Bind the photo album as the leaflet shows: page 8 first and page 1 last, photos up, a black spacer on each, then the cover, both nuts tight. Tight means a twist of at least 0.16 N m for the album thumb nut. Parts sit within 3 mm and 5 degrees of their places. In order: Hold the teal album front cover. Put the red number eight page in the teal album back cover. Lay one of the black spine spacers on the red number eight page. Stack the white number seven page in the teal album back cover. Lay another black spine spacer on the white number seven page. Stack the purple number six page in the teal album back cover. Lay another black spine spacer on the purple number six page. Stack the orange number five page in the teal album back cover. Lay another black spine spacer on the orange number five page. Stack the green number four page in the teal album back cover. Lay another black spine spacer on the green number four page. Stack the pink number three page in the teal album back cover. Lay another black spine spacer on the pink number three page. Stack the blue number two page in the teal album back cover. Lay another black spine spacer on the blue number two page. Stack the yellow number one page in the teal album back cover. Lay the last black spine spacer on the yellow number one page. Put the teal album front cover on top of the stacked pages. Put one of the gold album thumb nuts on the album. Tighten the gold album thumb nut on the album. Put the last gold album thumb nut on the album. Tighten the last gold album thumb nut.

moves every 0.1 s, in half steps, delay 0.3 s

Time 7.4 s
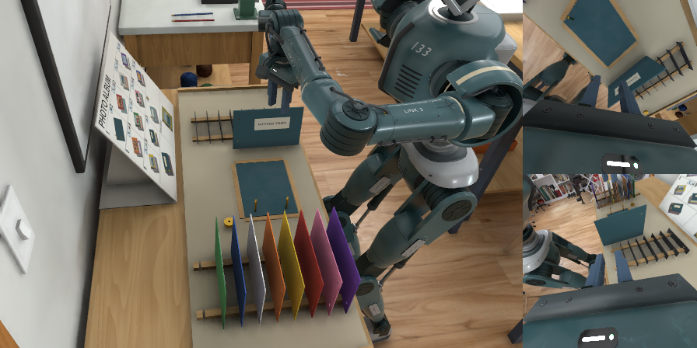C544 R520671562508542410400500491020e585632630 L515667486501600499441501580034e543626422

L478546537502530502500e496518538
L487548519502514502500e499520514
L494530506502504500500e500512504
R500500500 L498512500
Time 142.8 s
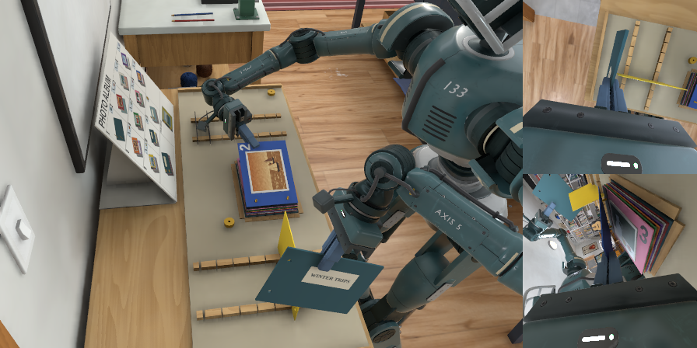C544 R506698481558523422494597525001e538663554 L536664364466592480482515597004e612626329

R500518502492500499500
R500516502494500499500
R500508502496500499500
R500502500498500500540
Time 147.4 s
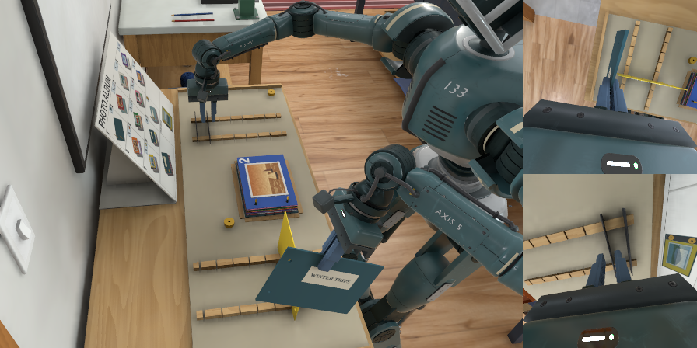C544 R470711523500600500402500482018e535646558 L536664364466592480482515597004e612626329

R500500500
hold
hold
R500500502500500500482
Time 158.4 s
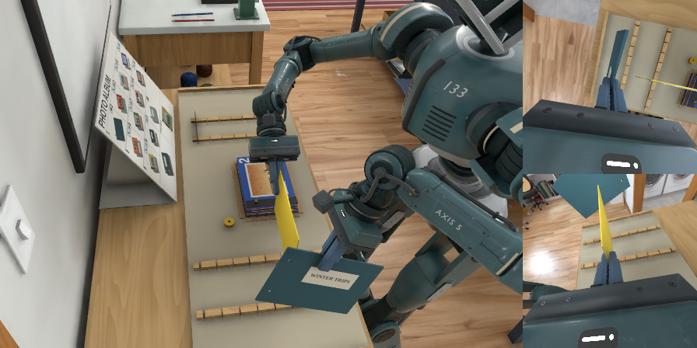C544 R517681432514543411401497483001e538663553 L536664364466592480482515597004e612626329

R484506591505502478500
R488508575511504465500
R495512554514506454500e504480513
R496512542517508446500
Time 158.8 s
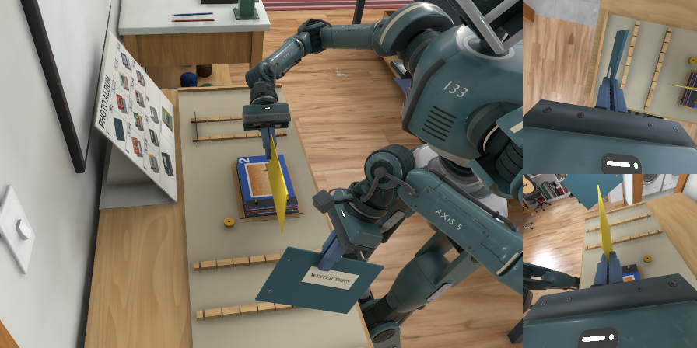C544 R513680457516544412401503484001e547659568 L536664364466592480482515597004e612626329

R495512536518508442500
R493514533518508442500
R491514533518508442500
R491514533518506440500
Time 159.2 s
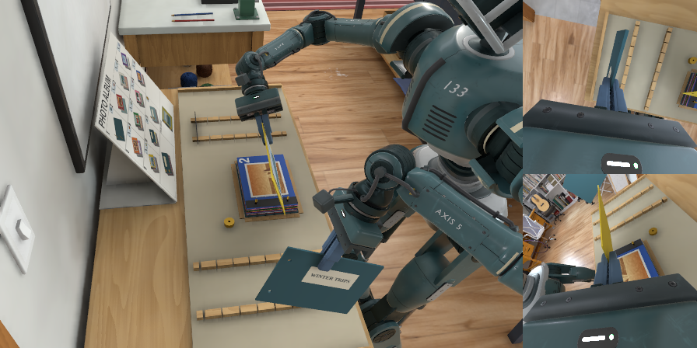C544 R512682469528545415409540491001e547655569 L536664364466592480482515597004e612626329

R490514531520506442500
R486514530520508442500
R484516530518508442500
R484518530518508444500
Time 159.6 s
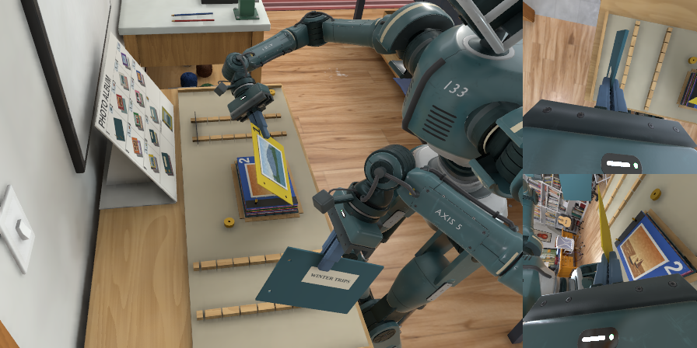C544 R510685476543540419436577504001e544656565 L536664364466592480482515597004e612626329

R486520528517508450500
R489522523514506457500
R492524515510504471500
R495524505504500486500
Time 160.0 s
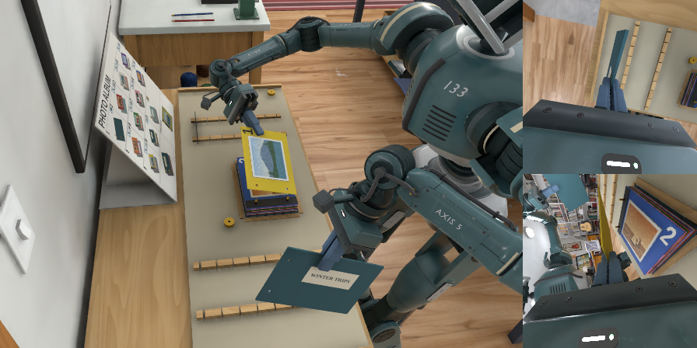C544 R507689483554530421475595519001e541658561 L536664364466592480482515597004e612626329

R498514502501500496500
hold
hold
hold
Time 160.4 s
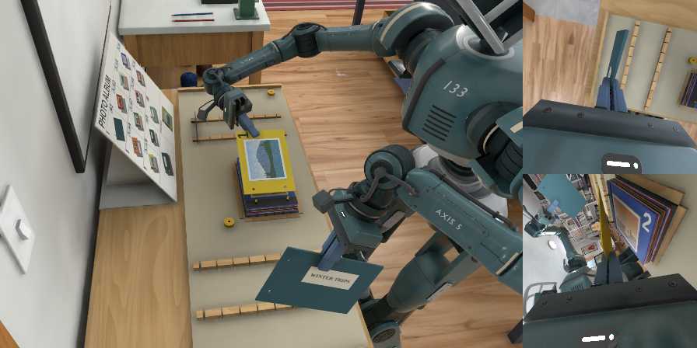C544 R505694486557524422494597525001e540661557 L536664364466592480482515597004e612626329

R500500500
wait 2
R503502492
R506502483
R509504477
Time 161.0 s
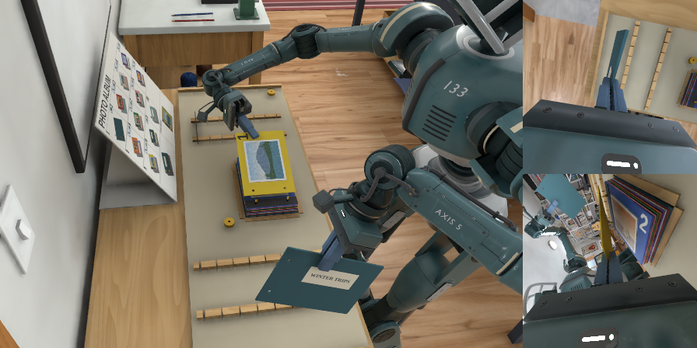C544 R505694486557524421494597525001e540661557 L536664364466592480482515597004e612626329

R509506477
R506512485
R503514494
R500514500
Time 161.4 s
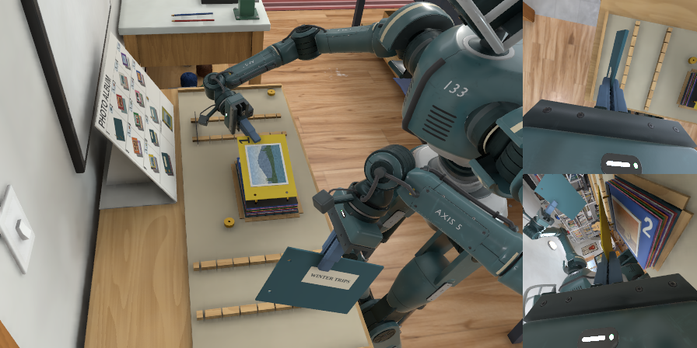C544 R507695481557524421494597525001e540662556 L536664364466592480482515597004e612626329

R500514500
hold
R500504500
hold
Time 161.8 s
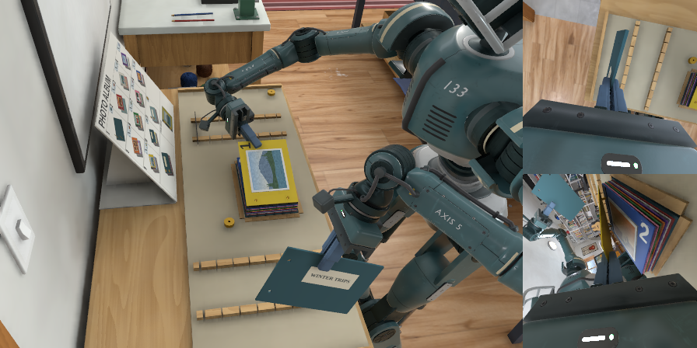C544 R507698481557524421494597525001e539663555 L536664364466592480482515597004e612626329

hold
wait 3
R500504502496500497500
R500510502492500497500
R500516502490500499500
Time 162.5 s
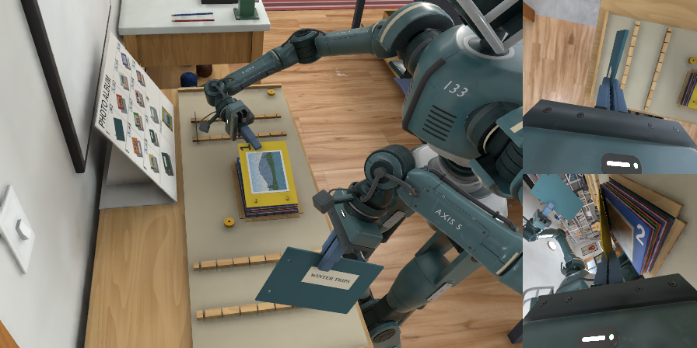C544 R507699481557524421494597525001e539663555 L536664364466592480482515597004e612626329

R499514504490500499500
R500508502
R500504500498500500537
hold
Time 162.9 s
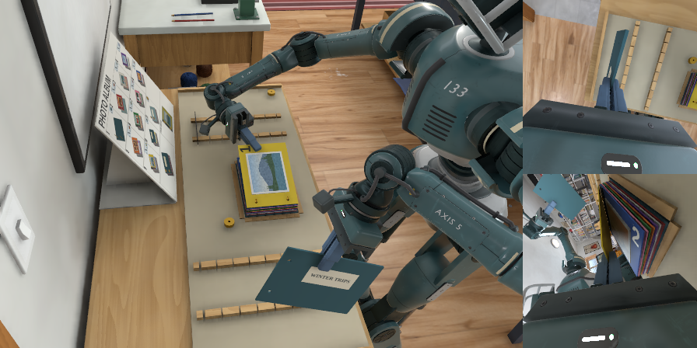C544 R507701481557519420495598520001e540666553 L536664364466592480482515597004e612626329

hold
hold
hold
hold
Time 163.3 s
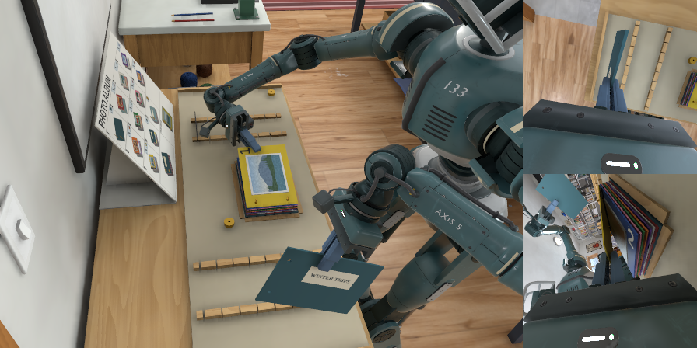C544 R507702481557517420495598518014e540667552 L536664364466592480482515597004e612626329

hold
hold
R500500502
R498498512
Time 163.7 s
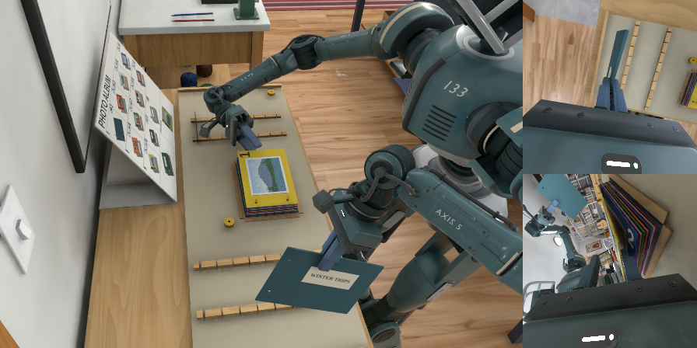C544 R507702481557517420495598518038e540667552 L536664364466592480482515597004e612626329

R494492525500500500480
R491480537
R490470543502498502500
R486464541505492511500
R479464535507486519500
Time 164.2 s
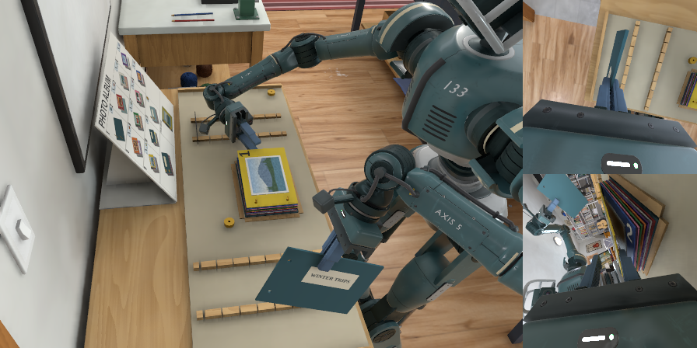C544 R506700486557517420495598518024e540665554 L536664364466592480482515597004e612626329

R469480534510478530500
R461498535515470540500
R455510534518466547500
R451514536518466549500
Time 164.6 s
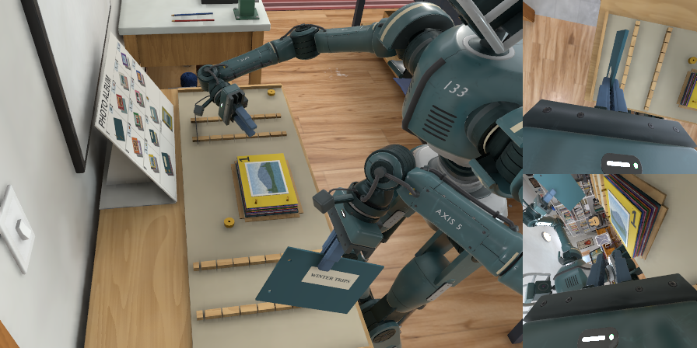C544 R501693495562530427479595522018e537659554 L536664364466592480482515597004e612626329

R451516536518466547500
R446518537518464549500
R445518537517464551500
R445516537519464551500
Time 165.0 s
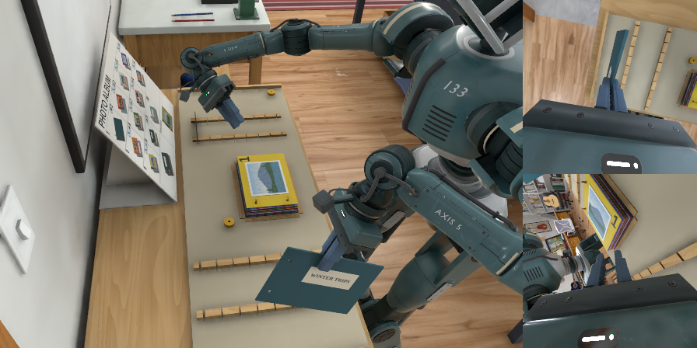C544 R491696503561560449442578523018e529651545 L536664364466592480482515597004e612626329

R445514537520464549500
R443512535518466549500e497472510
R441512534518466549500
R441512534518466549500
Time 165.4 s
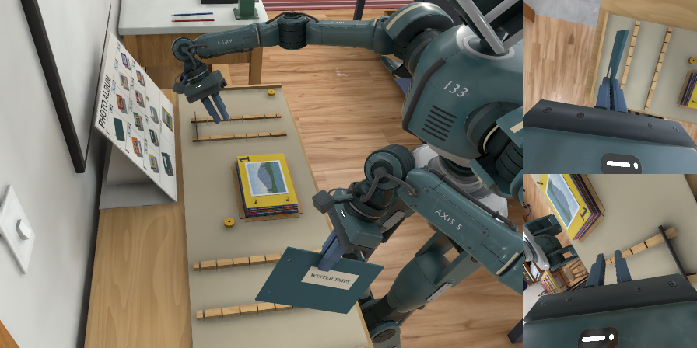C544 R479699511544586474413548512018e527645542 L536664364466592480482515597004e612626329

R443514533516468547500
R450516527513472540500
R465524519510480528500
R483532510506490515500
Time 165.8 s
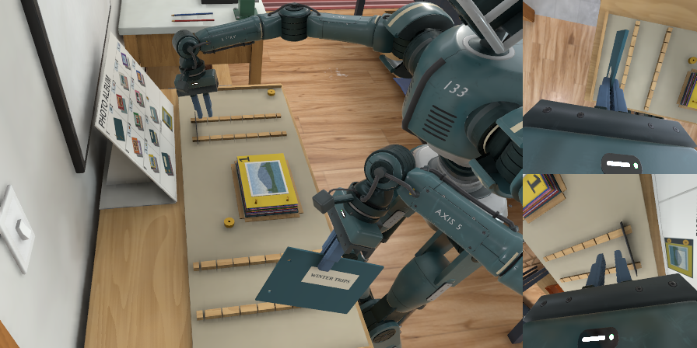C544 R466702519514599494401513492018e528641547 L536664364466592480482515597004e612626329

R493524505503496506500
R498510502500498502500
hold
hold
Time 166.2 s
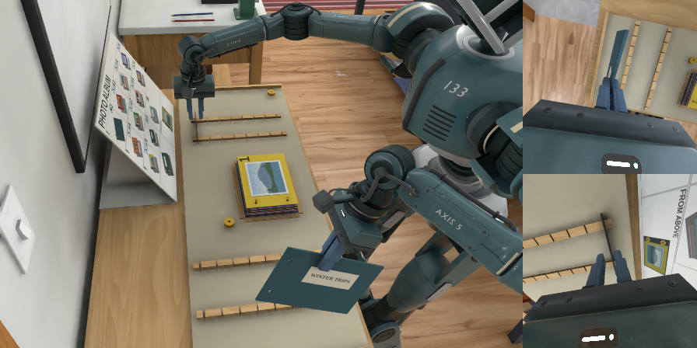C544 R461708522500600501402500482018e529642549 L536664364466592480482515597004e612626329

hold
R500510498
R502522498
R502530498
R500528500
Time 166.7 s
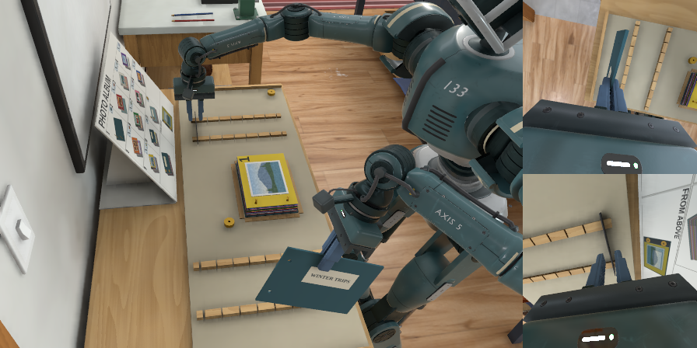C544 R461708522499600500402499481018e529643549 L536664364466592480482515597004e612626329

R498518500
R500506498
R500500498
R500500500
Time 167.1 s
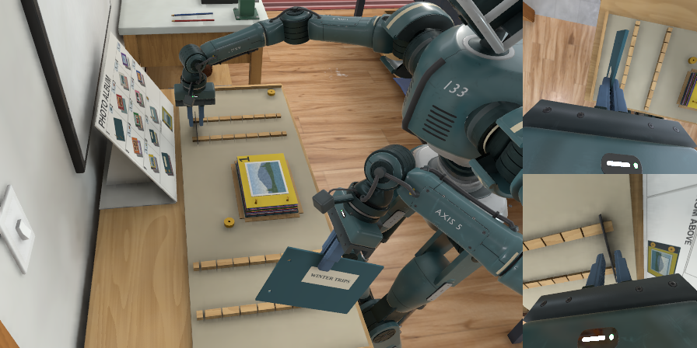C544 R461714521500600500402500481018e529645548 L536664364466592480482515597004e612626329

R500500500500500500482
hold
hold
hold
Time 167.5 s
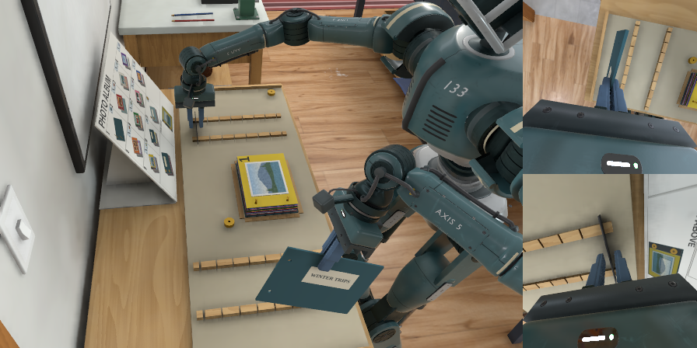C544 R461714521500600500402500481017e529645548 L536664364466592480482515597004e612626329

hold
hold
hold
hold
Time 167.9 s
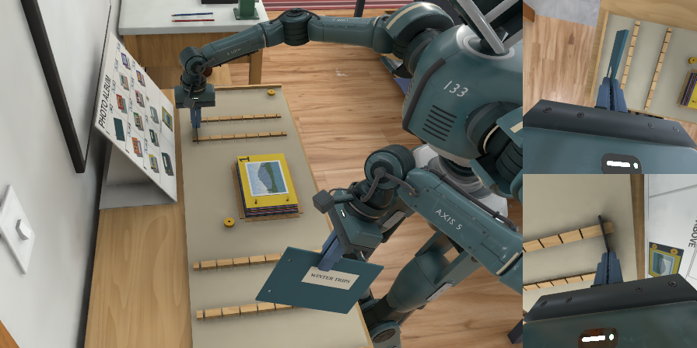C544 R461714521500600500402500482001e529645548 L536664364466592480482515597004e612626329

R500480500
R502462498500502500500
R510450487497508495500
R524450473492516487500
R541466451485530478500
R555486435480542471500
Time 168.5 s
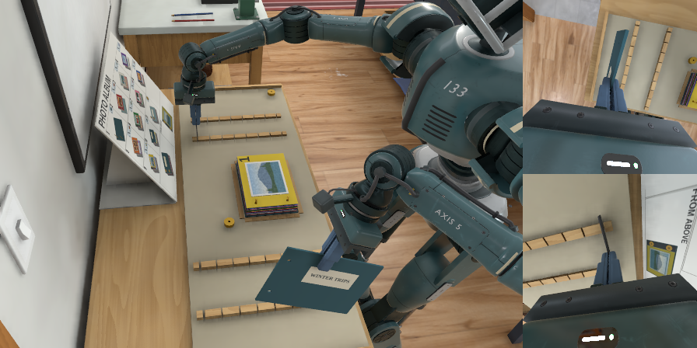C544 R461709521500600500401500483001e529642549 L536664364466592480482515597004e612626329

R560496428476544468500
R563496426476546466500
R563496426476548466500
R565498424476548466500
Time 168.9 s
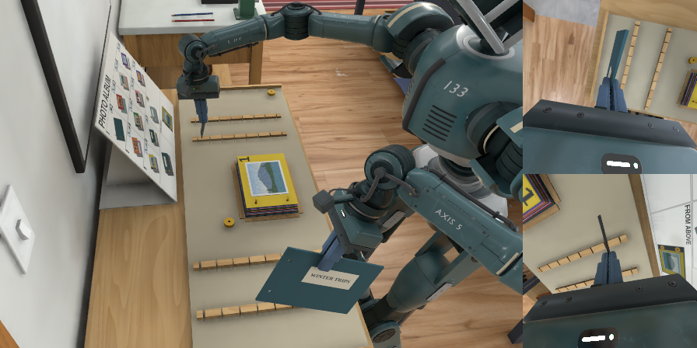C544 R471703509516598485402517507001e529643549 L536664364466592480482515597004e612626329

R565498424476548466500e517520525
R565496424474548466500e520520529
R563496424474546466500
R563496424474548466500
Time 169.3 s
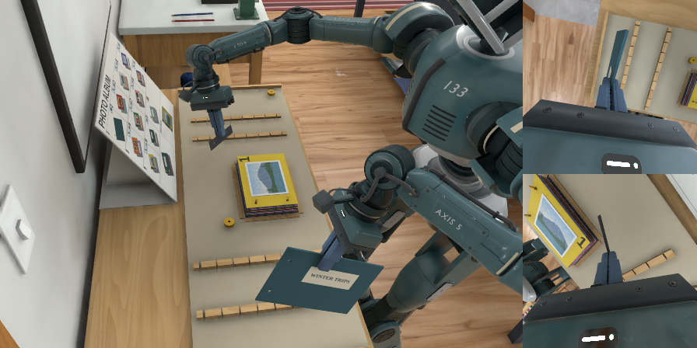C544 R485702492529587460417544535001e533648553 L536664364466592480482515597004e612626329

R563494424476548466500
R563496424476548466500
R561496426476546468500
R558498427476544470500
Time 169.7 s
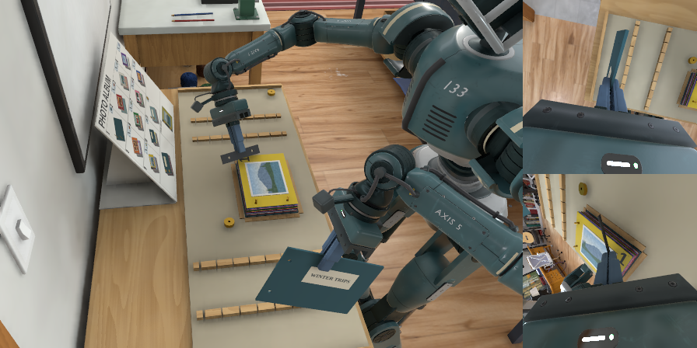C544 R499701475530569434448569549001e539653560 L536664364466592480482515597004e612626329

R545506436483534477500
R532514444488522484500
R518518456493510493500
R510518471
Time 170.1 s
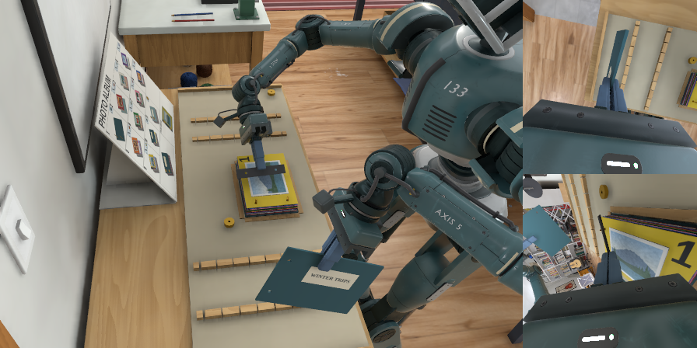C544 R512700459519551416483586548001e544658564 L536664364466592480482515597004e612626329

R502512484
hold
hold
hold
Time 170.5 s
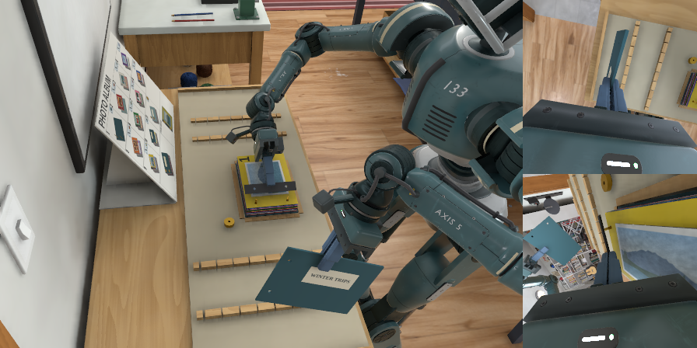C544 R515704450515546413490589545001e543662561 L536664364466592480482515597004e612626329

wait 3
R503498490
R506498483
R507502479500500498500
R505506480502500498500
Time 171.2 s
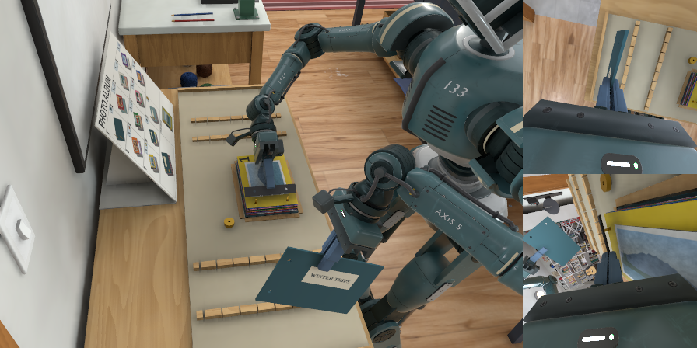C544 R515704449515546413490589545001e543662560 L536664364466592480482515597004e612626329

R502510486504500501500e487494488
R501512496
R500510500502500500500
R500506500502500500500
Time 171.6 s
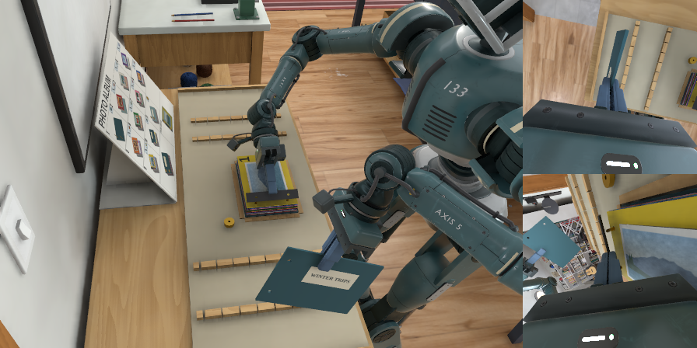C544 R517705445516548413491588547001e540662557 L536664364466592480482515597004e612626329

R500502500
hold
hold
hold
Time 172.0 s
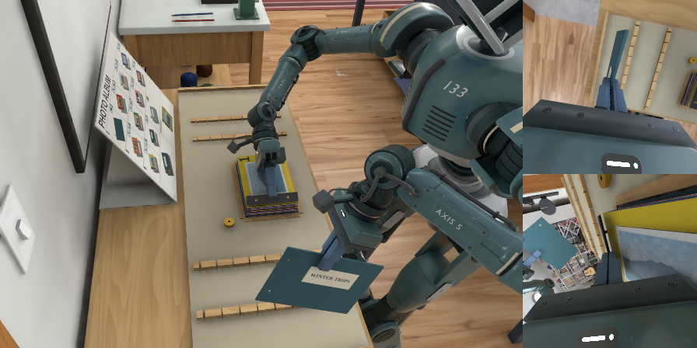C544 R516707445515549414490587548001e540662557 L536664364466592480482515597004e612626329

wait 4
R500502500500500500510
R500500500500500500508
hold
hold
hold
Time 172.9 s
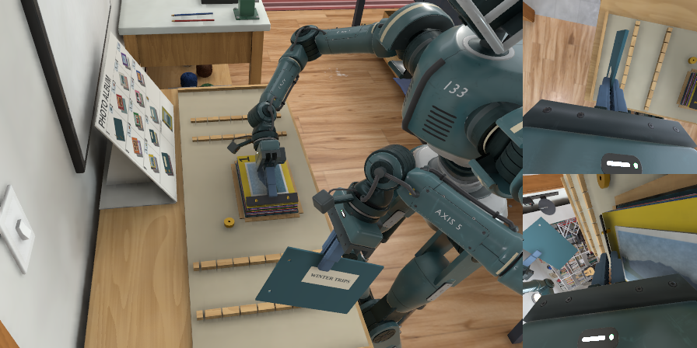C544 R517707445515549414491587548010e540662557 L536664364466592480482515597004e612626329

R499494510
R495484520500500500518
R494466531500500502500 L499500508502494500500
R493452539497498506500 L495502520504484499500
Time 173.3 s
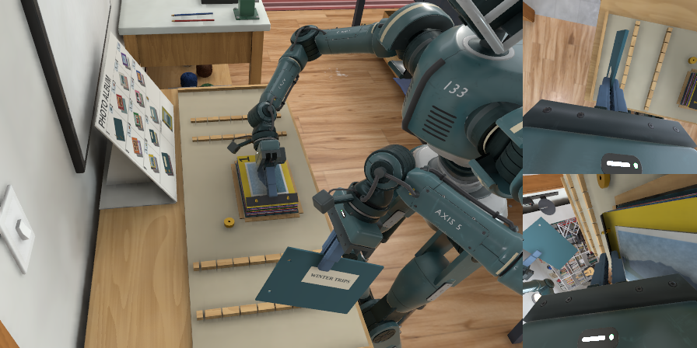C544 R516706446515549414491587548008e540662558 L536664364466592480482515597004e612626329

R491448537494492515500 L488504541510466497500
R490452527492488527500 L480506560515450496500
R492462517487484539500 L477508567517442494500
R493472509483478548500 L480508570517440494500
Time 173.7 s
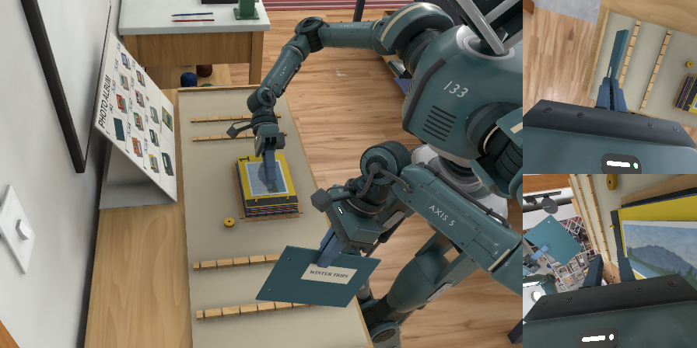C544 R515697453515548413484587546026e543657564 L535665369469593479469511594004e606626331

R495476505483476552500 L480508570517440496500
R493476505483478554500 L478508572517440496500
R493478505481478554500 L478508572517440494500
R493478505480476556500 L478508572517440494500
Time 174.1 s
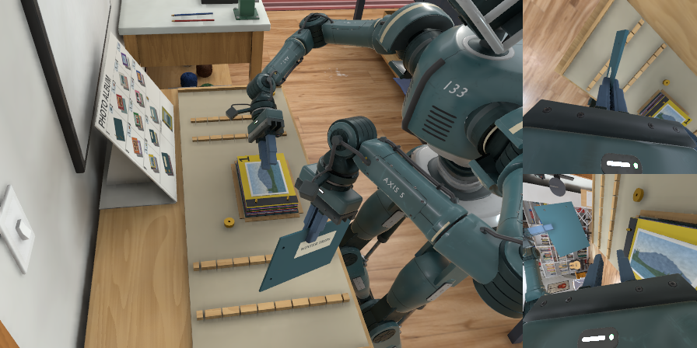C544 R513690456512543411448580531026e547657567 L530666384482596480431502572004e588625339

R495478505482476556500 L478508574517440496500
R495478505483478554500 L478506572517442496500e453500546
R495478505483478554500 L478506572519442496500e460502543
R495478505481476554500 L476506571517442496500e464508542
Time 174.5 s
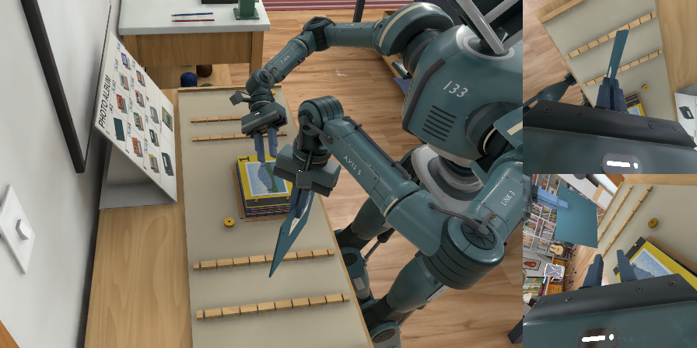C544 R512685457512535407416553510026e549661568 L524668400493599487406498533004e574626350

R497480506483478550500 L480506558515452496500e471506536
R497482504486482544500 L486502544510464497500
R498488502490488529500 L493500525506480501500
R500494502494494515500 L499500510502492500500
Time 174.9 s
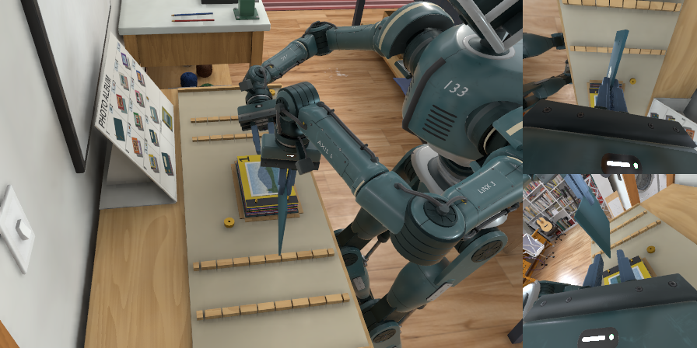C544 R511680459515528405402515489026e551664568 L519670415500600497400500492004e566627359

R500498500
R500498500500498502500
hold
R500500500
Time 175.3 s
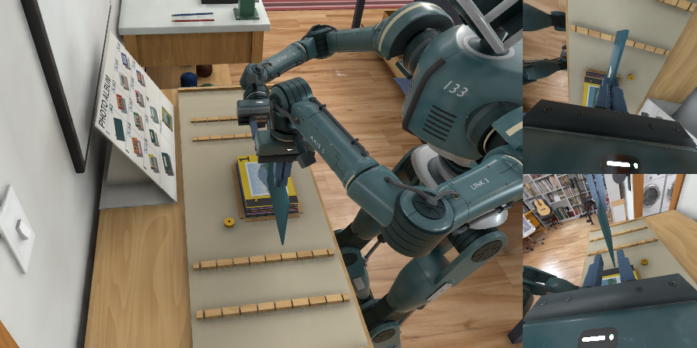C544 R511678459517526405402500483026e551666567 L519670419500600500402500482004e565627361

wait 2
R504504484
R509510467500502500500
R513514451
R514516445e480510471
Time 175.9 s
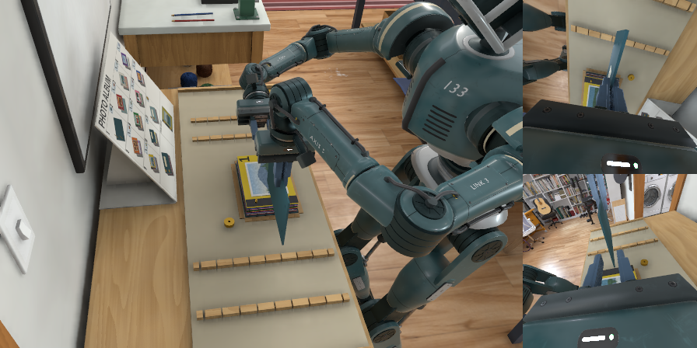C544 R511678459517526405402499482026e551666566 L519670419500600500402500483004e565627361

R510514453502500500500
R507510467
R502504482
R501502494
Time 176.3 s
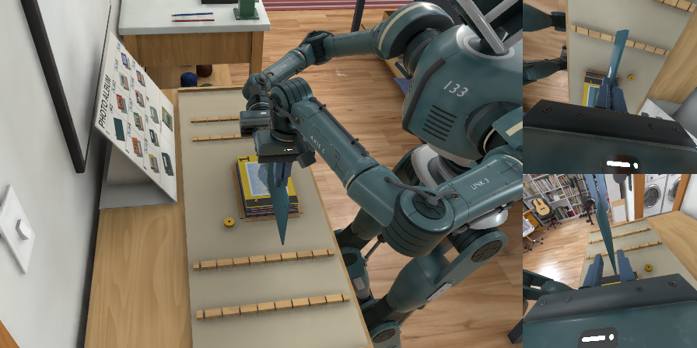C544 R513681448517526405402499482026e547669560 L519670418500600500402500483004e565627361

hold
hold
R500500500500500500474
hold
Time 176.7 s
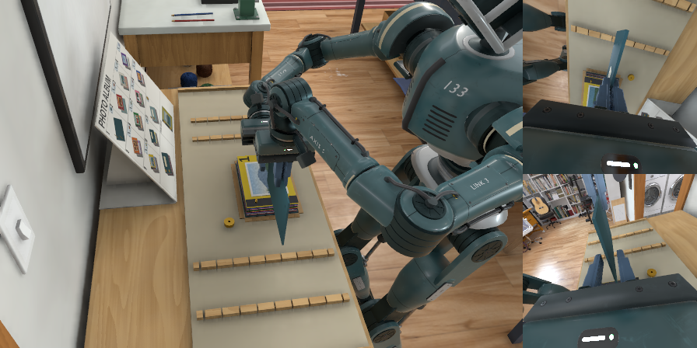C544 R514682445517527405402499483026e546669559 L519670418500600500402500483004e565627361

hold
hold
hold
hold
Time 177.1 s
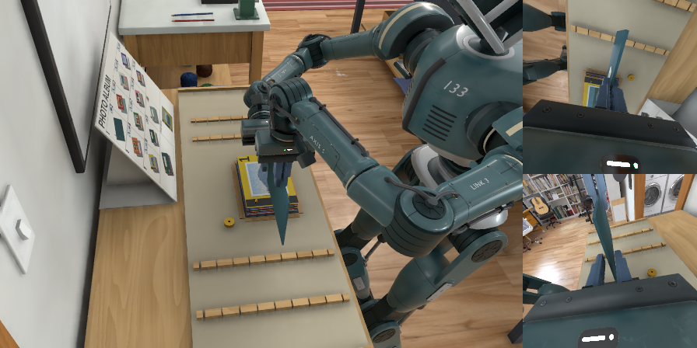C544 R514682445517527405402499483010e546669559 L519670418500600500402500483004e565627361

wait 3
L498500500500500500527
hold
L500500500
hold
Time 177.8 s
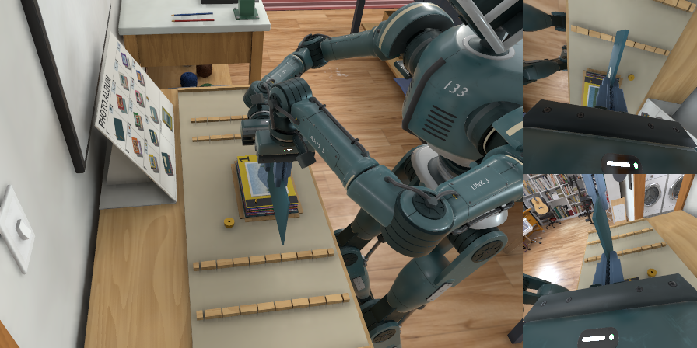C544 R514682445516527405401499483003e546669559 L519670418500600500402500483004e565627361

hold
hold
hold
hold
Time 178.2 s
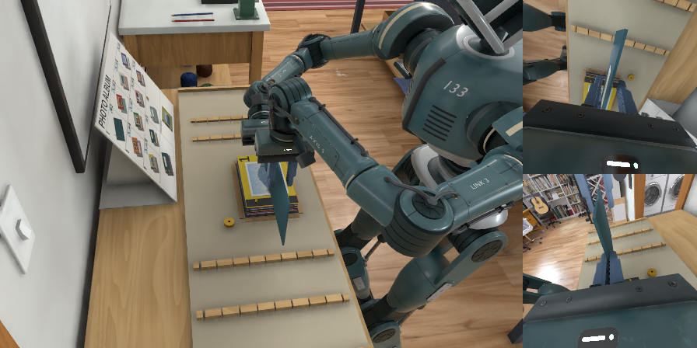C544 R514682445517527405402499483003e546669559 L518670418500600500402500483031e565627361

L500498500
L500482498
L501464494500504500500
R499498504 L506456483496514501500
R498500514 L511458467492526503500
R493500539 L517472450489540505500e526464473
